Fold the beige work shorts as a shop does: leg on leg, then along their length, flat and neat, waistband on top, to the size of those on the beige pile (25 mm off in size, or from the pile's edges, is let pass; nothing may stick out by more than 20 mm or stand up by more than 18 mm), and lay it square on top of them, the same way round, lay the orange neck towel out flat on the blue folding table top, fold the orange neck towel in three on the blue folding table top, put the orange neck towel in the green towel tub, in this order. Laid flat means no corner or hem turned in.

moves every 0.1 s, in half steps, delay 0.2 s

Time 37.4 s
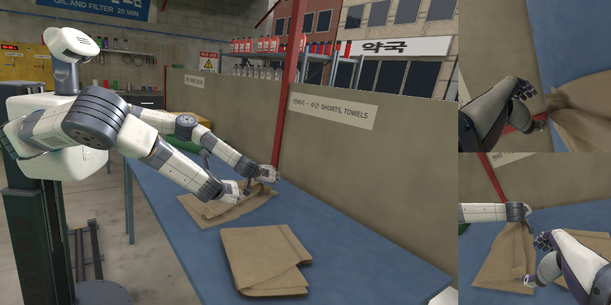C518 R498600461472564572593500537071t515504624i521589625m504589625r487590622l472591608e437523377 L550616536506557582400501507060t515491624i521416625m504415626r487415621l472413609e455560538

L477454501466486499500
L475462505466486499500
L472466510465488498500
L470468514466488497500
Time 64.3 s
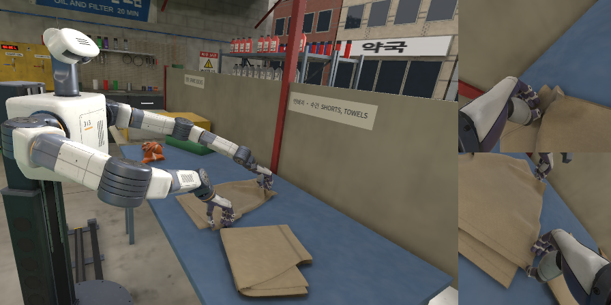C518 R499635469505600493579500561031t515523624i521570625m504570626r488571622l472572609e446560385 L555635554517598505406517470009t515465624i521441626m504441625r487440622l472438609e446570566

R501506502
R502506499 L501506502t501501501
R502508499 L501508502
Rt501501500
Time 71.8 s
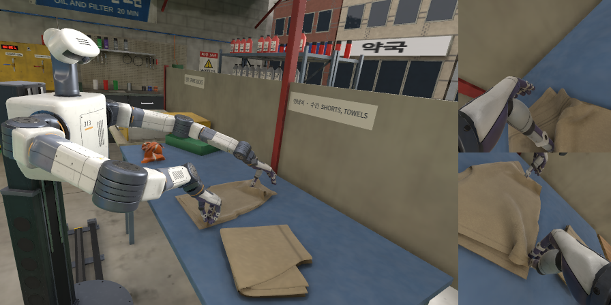C518 R489632471500600499587501549000t514538625i521551626m502549626r487547622l473549610e444561382 L554629554515599505406516469096t517525617i521399626m504401626r487397622l472401605e446567569

L477482485497498505500
L469484479497496505500
L463488474495496507500
L456490469495496507500
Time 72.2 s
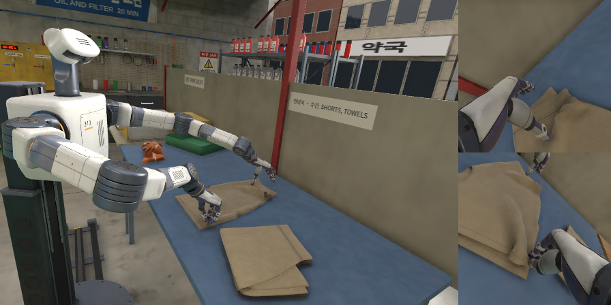C518 R489632471500600499587501549000t514538625i521551626m502549626r487547622l473549610e444561382 L551625553512599503406512468096t515512623i521398625m504396625r487396621l473400605e445564572

L452490467495496507500
L451492465495498507500
L455496467495498507500
L459500469495498507500
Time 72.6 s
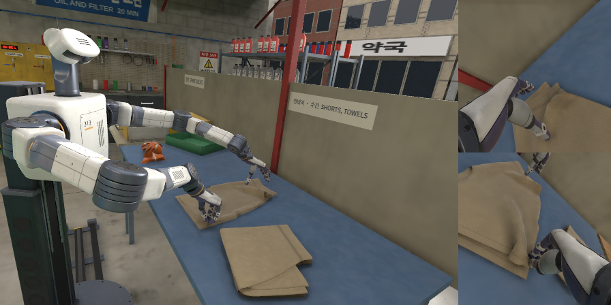C518 R489632471500600499587501549000t514538625i521551626m502549626r487547622l473549610e444561382 L543623548508600501407508465096t515511623i521398625m504396625r487396621l473400605e442562577

L464504472497496505500
L467508473
L468512474497498503500
L471514477497498503500
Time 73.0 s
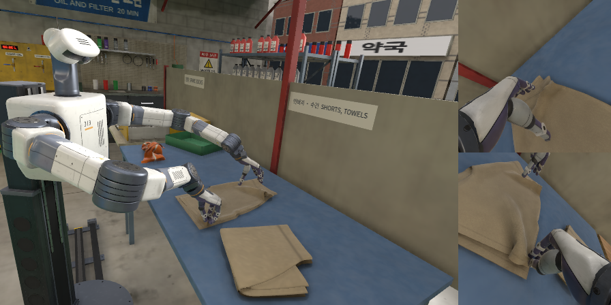C518 R489632471500600499587501549000t514538625i521551626m502549626r487547622l473549610e444561382 L534623541504600498407503463096t515511623i521398625m504396625r487395621l473400605e441562580

L474516478
L477516478498498501500
L478516479498498501500
L482516484
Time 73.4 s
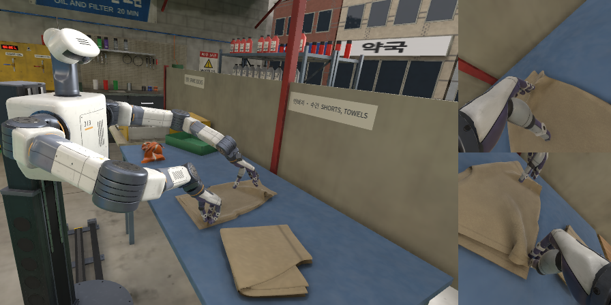C518 R489632471500600499587501549000t514538625i521551626m502549626r487547622l473549610e444561382 L528625536503600497408502461096t515511623i521398625m504396625r487395621l473400605e440563581

L484514487498498501500
L491508492
hold
hold
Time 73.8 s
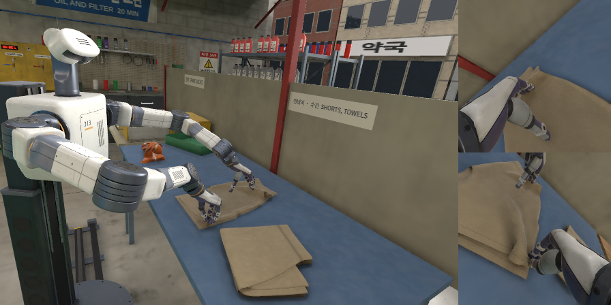C518 R489632471500600499587501549000t514538625i521551626m502549626r487547622l473549610e444561382 L524628532503600496408501460096t515511623i521398625m504396625r487395621l473400604e439564581

L500500500
R500500503 L498500501 B500499500
R497500505 L497500505 B501497500
R493500511 L495500509 B503495500
R491500515 L493500514 B505494500
R491500518 L491502518 B505492500
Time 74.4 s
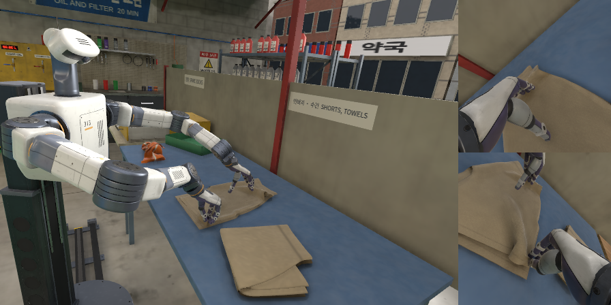C518 R488632471500600499587501549000t514538625i521551626m502549626r487547622l473549610e444561382 L523629532502600495408500460096t515511623i521398625m504396625r487396621l473400604e439564581

R488502520 L489502522 B505490500
R485500523 L483498524 B507489501
R485500525 L485498525 B507488501
R486500527 L486502530 B507487500
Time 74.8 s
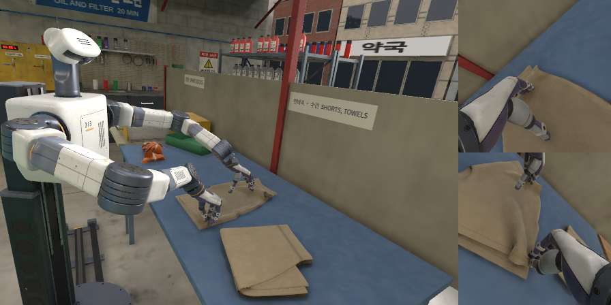C518 R489632471500600499587501549000t514538625i521551626m502549626r487547622l473549610e447561381 L523629532502600495408500460096t515511623i521398625m504396625r487395621l473399604e439564580

R483500530 L483502530 B508487500
R483498530 L483500530 B508487500
R481500531 L483500530 B508487501
R483500530 L482500528 B508487501
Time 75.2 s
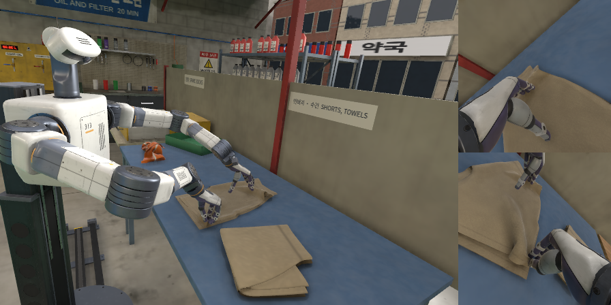C518 R489632471500600499587501549000t514538625i521551626m502549626r487547622l473549610e452562380 L523629532502600495408500460096t515511623i521398625m504396625r487395621l473399604e438564580

R483500530 L483500530 B508487500
R485500525 L485500525 B507488500
R488500523 L488500523 B506489500
R488500520 L488500520 B505491500
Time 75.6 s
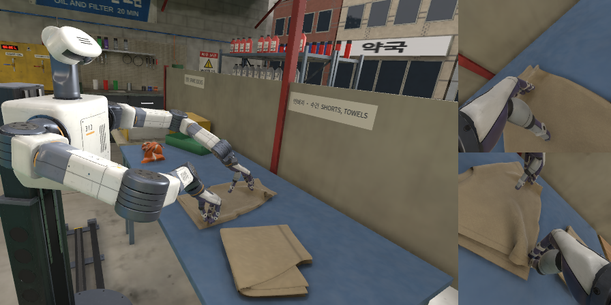C518 R488632472500600499587501549000t514538625i521551626m502549626r487547622l473549610e457563379 L523629532502600495409500460096t515511623i521398625m504396625r487396621l472399604e437563579

R490500516 L490500519 B504493500
R491500515 L493500514 B504495500
R495500509 L495500509 B503496500
hold
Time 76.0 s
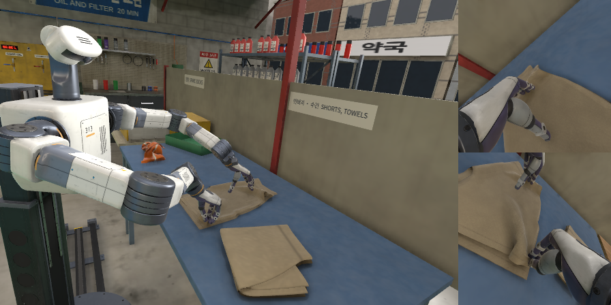C518 R488632471500600499587501549000t514538625i521551626m502549626r487547622l473549610e460564378 L523629532502600495409500460096t515511623i521398625m504396625r487395621l472399604e436562577

R497500500
hold
hold
hold
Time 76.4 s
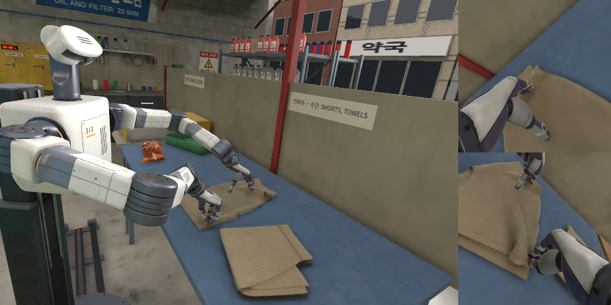C518 R488632471500600499587501549000t514538625i521551626m502549626r487547622l473549610e461564378 L523629532502600495409500460096t515511623i521398625m504396625r487395621l472399604e436562577

hold
R500500500
hold
hold
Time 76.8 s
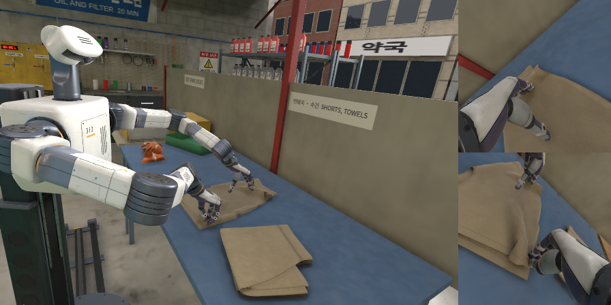C518 R488632472500600499587501549000t514538625i521551626m502549626r487547622l473549610e461564378 L523629532502600495409500460096t515511623i521398625m504396625r487395621l472398604e436562577

L502506499
L502512496
L503518495
L503520495
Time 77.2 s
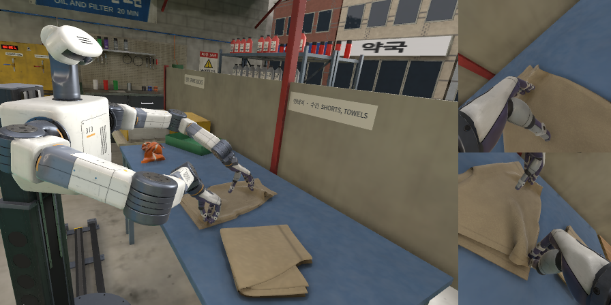C518 R488632472500600499587501549000t514538625i521551626m502549626r487547622l473549610e461564378 L523629532502600495409500460096t515511623i521398625m504396625r487395621l472398604e436562577

L505522496
L505522496
L505516496
L505510496500502500500
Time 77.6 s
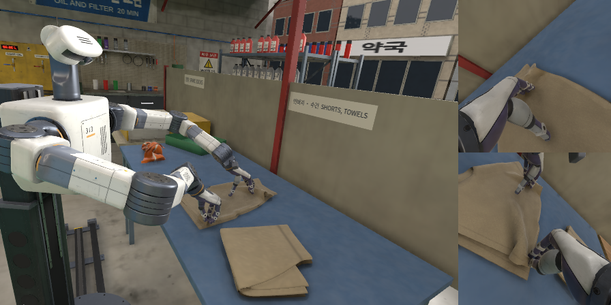C518 R488632472500600499587501549000t514538625i521551626m502549626r487547622l473549610e461564378 L524633531502600495409500460096t515511623i521398625m504396625r487395621l472398604e437564576

L507506499
L508502504
L512500505
L516500507
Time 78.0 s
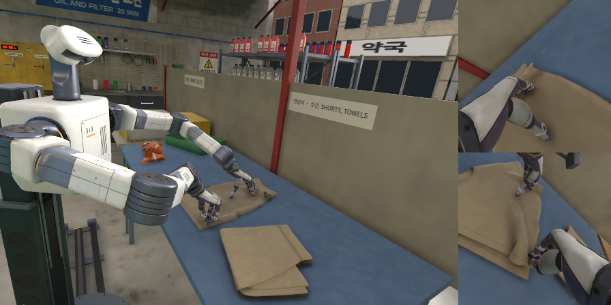C518 R488632472500600499587501549000t514538625i521551626m502549626r487547622l473549610e461564378 L525635531502600495408500460096t515511623i521398625m504396625r487396621l472398604e438565574

L519500508
L522500511
L526500512
L527500514
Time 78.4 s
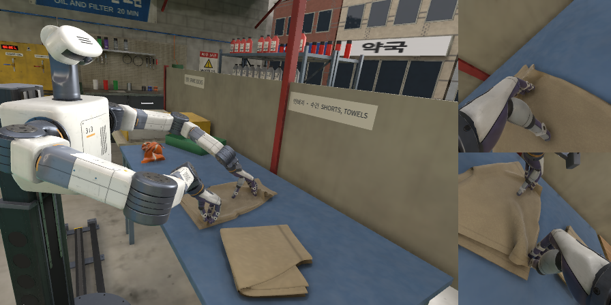C518 R488632472500600499587501549000t514538625i521551626m502549626r487547622l473549610e461564378 L528635532502600495408500460096t515511623i521398625m504396625r487396622l472398604e439565573

L528500516
L530500517r500498500
L530502517m500498499
L530502517
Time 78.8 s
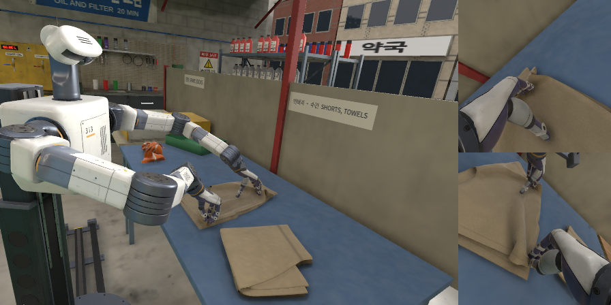C518 R488632472500600499587500549000t514538625i521551626m502549626r487547622l473549610e462564378 L534635535502600495408500460096t515511623i521398625m504397626r487397622l472398604e441566572

L530502517i500497499m500496499
L527500517m500494500
L525500515m500493500
L523502515i500497499m500492500
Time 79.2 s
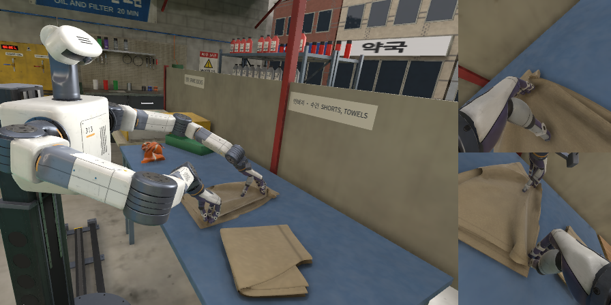C518 R488632472500600499587500549000t514538625i521551626m502549626r487547622l473549610e462564378 L538635538502600495408500460096t515511623i521398625m504400625r488395622l472398604e444566569

L516502513m499490499
Li500497499m499488499
Lm498490498
Li501500500m500501500
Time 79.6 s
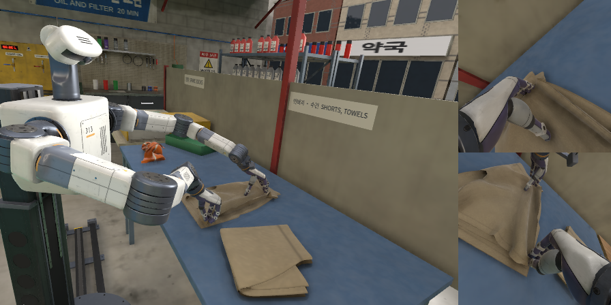C518 R488632472500600499587500549000t514538625i521551626m502549626r487547622l473549610e462564378 L543635540502600495408500460096t515511623i521395625m505395625r487395622l472398604e445566567

Li500501500m500504500r500501500
Lm500505501
Li500501500
hold
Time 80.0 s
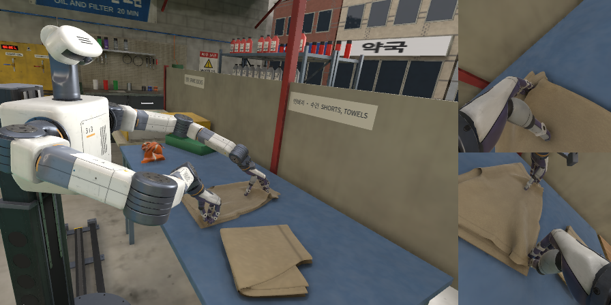C518 R488632472500600499587501549000t514538625i521551626m502549626r487547622l473549610e461564378 L543635540502600495408500460096t515511623i521395624m504393625r487395622l472398604e445566567

hold
L502494499501502502500
L502488499505502503500
L506482498507504505500
L507480496508506506500
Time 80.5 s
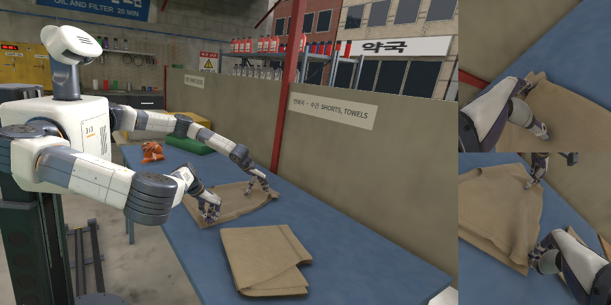C518 R488632472500600499587501549000t514538625i521551626m502549626r487547622l473549610e461564378 L543635540502600496408500461096t515511623i521396624m504395625r487396622l472398604e446566567

L511480494509508505500
L512486493511508507500
L520490489515510509500
L527494483518514509500
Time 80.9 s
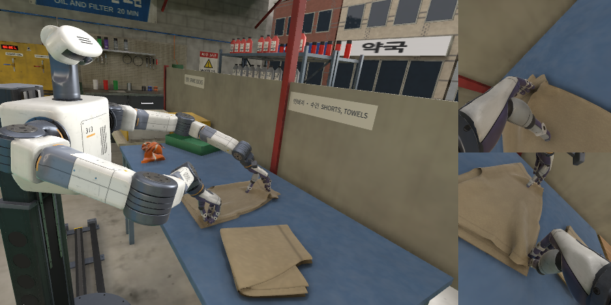C518 R488632472500600499587501549000t514538625i521551626m502549626r487547622l473549610e461564378 L544631540498600502406499465096t515511623i521396624m504395625r487396622l472398604e448564565

L529496479518516509500
L528498480518514509500
L520500486514510507500
L512504493508506504500
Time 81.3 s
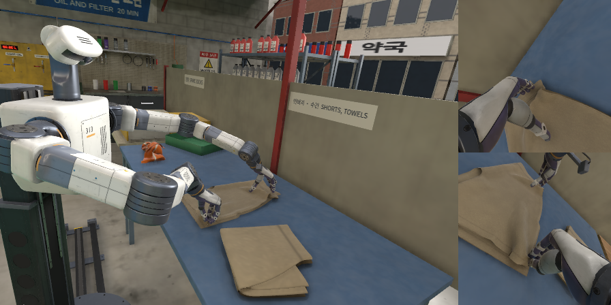C518 R488632472500600499587501549000t514538625i521551626m502549626r487547622l473549610e462564378 L548630537493599512404496472096t515511623i521396624m504395625r487396622l472398604e453563557

L507510499
L504516499
L503518500
L502516499
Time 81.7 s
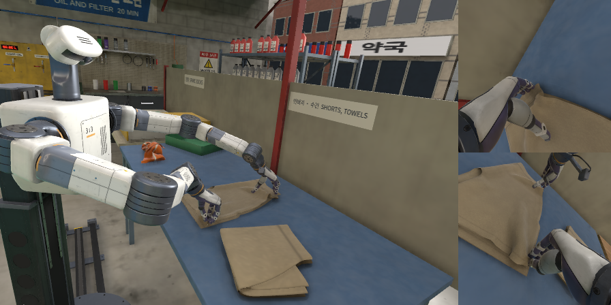C518 R488632472500600499587501549000t514538625i521551626m502549626r487547622l473549610e462564378 L552631536490598519403495477096t515511623i521396624m504395625r487396622l472398604e457563551

L502510499
hold
hold
hold
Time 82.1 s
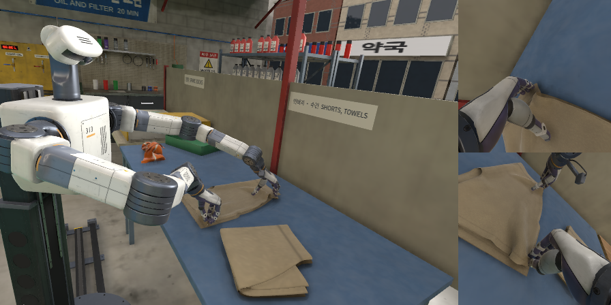C518 R488632472500600499587501549000t514538625i521551626m502549626r487547622l473549610e461564378 L552634536490598519403495477096t515511623i521396624m504395625r487396622l472398604e457564550

L500502500
L498504501
L498506501
L498506501
L500506500
L500506500
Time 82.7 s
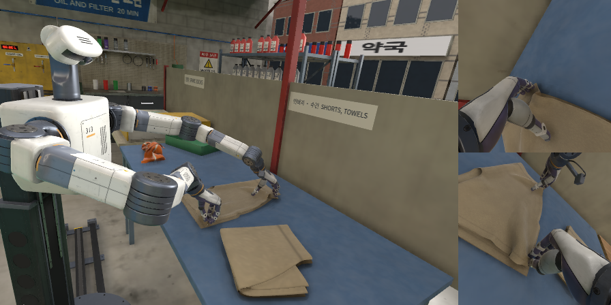C518 R488632472500600499587501549000t514538625i521551626m502549626r487547622l473549610e461564378 L552634536490598519403495477096t515511623i521396624m504395625r487396622l472398604e457565550

L498506501
L500506503
hold
L501506502
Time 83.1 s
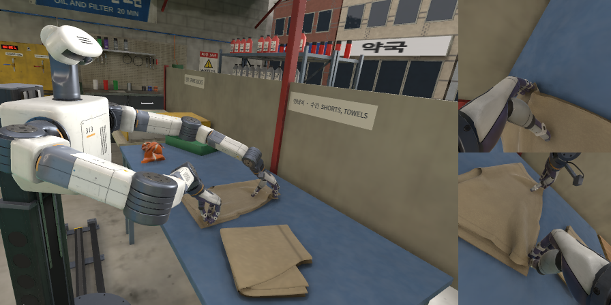C518 R488632472500600499587501549000t514538625i521551626m502549626r487547622l473549610e461564378 L552636536490598519403495477096t515511623i521396624m504395625r487396622l472398604e457565550

hold
hold
L498506501
hold
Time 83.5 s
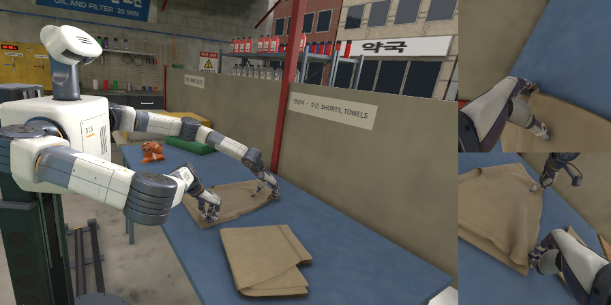C518 R488632472500600499587500549000t514538625i521551626m502549626r487547622l473549610e461564378 L552636536491598519403496477096t515511623i521396624m504396625r487396622l472398604e457566550

hold
Li500501500
L504504502504500505500i500503501
L507506502505500506500i500504501
L510506502508500506500i500505502
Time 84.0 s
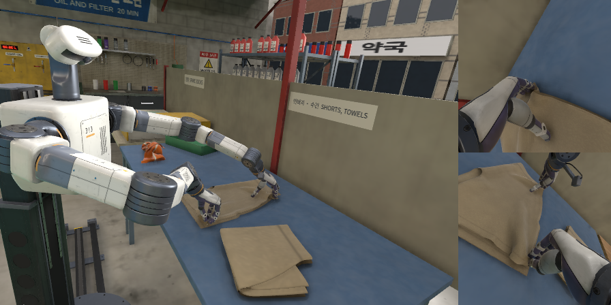C518 R488632472500600499587500549000t514538625i521551626m502549626r487547622l473549610e461564378 L552636536491598519403496477096t515511623i521396624m504396625r487396622l472398604e457566550

L509508505507500505500i500505501
L508510504507500505500i500505501
L508512506507500505500
L507510505507500505500i500503501
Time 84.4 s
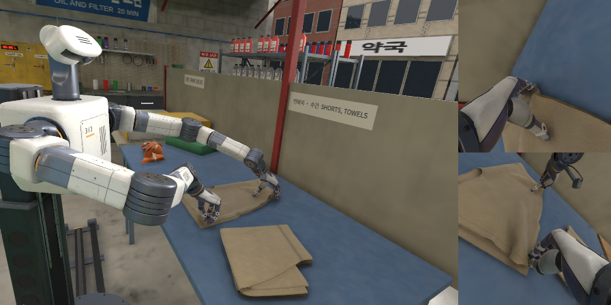C518 R488632472500600499587500549000t514538625i521551626m502549626r487547622l473549610e461564378 L553636536489597523403495477096t515511623i520400626m504396625r487396622l472398604e459566546

L508510506i501502501
L509510508
L508510506
L506512508
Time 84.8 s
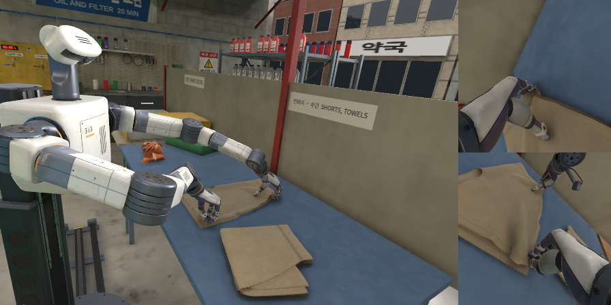C518 R488632472500600499587500549000t514538625i521551626m502549626r487547622l473549610e462564378 L555636537489596527403495477094t515511623i520406627m504396625r487396622l472398604e460566542

L506510508i501497499
L508510506i502496499
L508510506
L508510506i502497500
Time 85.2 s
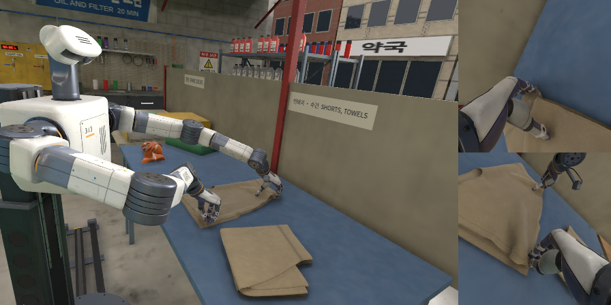C518 R488632472500600499587500549000t514538625i521551626m502549626r487547622l473549610e462564378 L557636538489596527403495477093t515510624i520408627m504396625r487396622l472398604e461567540

L508510506
L508510506
L507510505i501497499
L505510506i501496499
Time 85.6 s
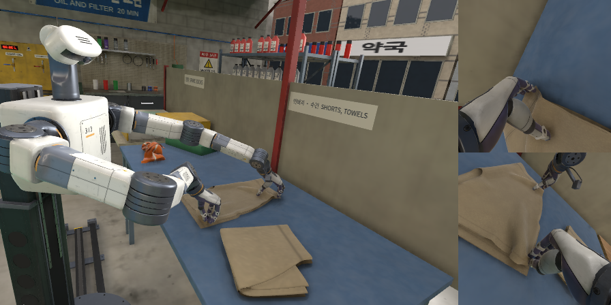C518 R488632472500600499587500549000t514538625i521551626m502549626r487547622l473549610e462564378 L559636539488596527403495477094t515511623i521407627m504396625r487396622l472398604e462567537

L505510506
L504508505i501498500
hold
hold
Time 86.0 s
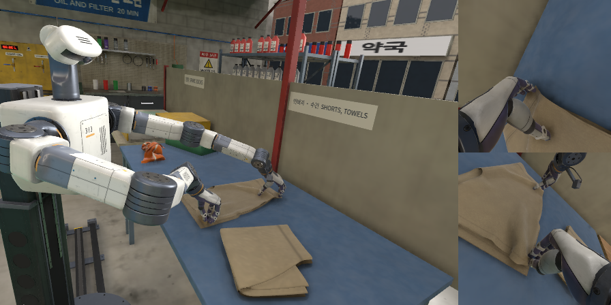C518 R488632472500600499587500549000t514538625i521551626m502549626r487547622l473549610e461564378 L560636539488596527403495477094t515511623i521406627m504396625r487396622l472398604e463568534

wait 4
Li500498500
hold
hold
L498502501498498501500t500495501i501499500m500503500r500503500l500503502
L498492501496498498500t500484501i501507499m500512500r500512500l500510505
L498486501496498495500i501506499
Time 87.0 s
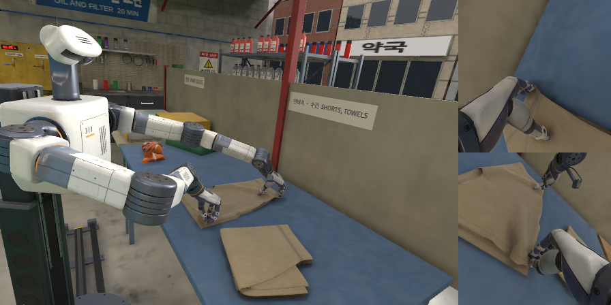C518 R488632472500600499587500549000t514538625i521551626m502549626r487547622l473549610e461564378 L560636540488596527403495477094t515511623i520406627m504396625r487396622l472398604e463568533

L498484501496496495500t500488500i500505499m500512500r500511500l500509503
L499488498495496497500t500488500i500507499m500512500r500511500l500510502
L500494497495498497500t500487500i500509499m500512500r500512500l500514501
L503498497496498498500t500489500i500510500m500512500r500512500l500512500
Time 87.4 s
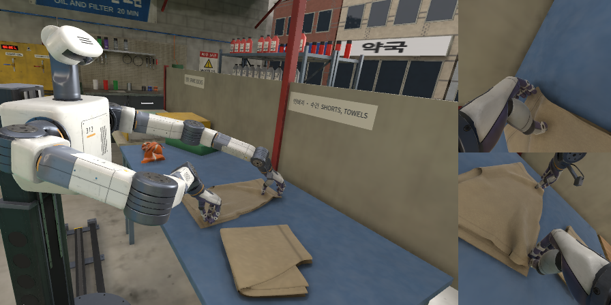C518 R488632472500600499587501549000t514538625i521551626m502549626r487547622l473549610e461564378 L560634540490596525403497475069t515495624i521413626m504408625r487408622l472409608e462566538

L504500499496498498500t500491500i500510500m500512500r500512500l500509500
L503500497496498498500t501489498i500507499m500504499r500506500l500502500
L500502497496498498500t502474493i499515497m500507498r500506500l500503500
L500500497496498498500t504465487i499520495m501510497r500506500l500505500
